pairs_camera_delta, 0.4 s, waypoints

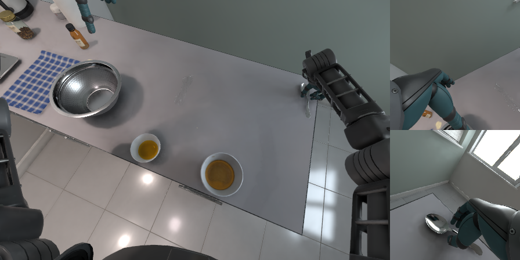R 519 -157 687, 0 33 94, 99 12 -4, 26, tips 15 26 124, 24 67 125, 6 68 125, -10 40 66. L -236 -297 377, 0 36 93, -20 91 -36, 96, tips 15 12 123, 21 -106 124, 4 -106 125, -13 -107 122. Base. Camera 1505, 0 -36 -93

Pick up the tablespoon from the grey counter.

R: position x=+0 y=+3 z=+9 grip=-1 thumb thumb_x=+0 thumb_y=+0 thumb_z=+0 index index_x=+0 index_y=+0 index_z=+0 middle middle_x=+0 middle_y=+0 middle_z=+0 ring ring_x=+0 ring_y=+0 ring_z=+0 | L: position x=+0 y=+0 z=+0 | base forward=+0 left=+0 turn_left=+0.0
